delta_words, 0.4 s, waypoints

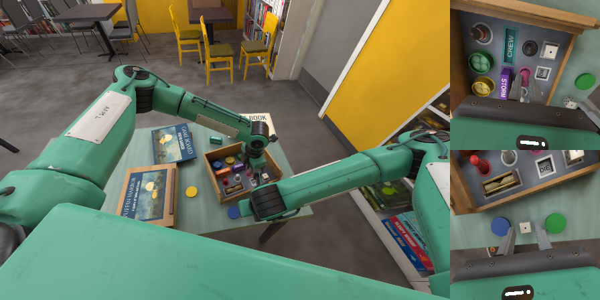R 93 594 203, -6 97 25, 97 0 22, 38. L 104 586 363, 0 100 0, 37 0 -93, 14. Base. Camera 642, 0 78 62, 100 0 0

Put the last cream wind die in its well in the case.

R down 12 L down 4 close 3 B500500500
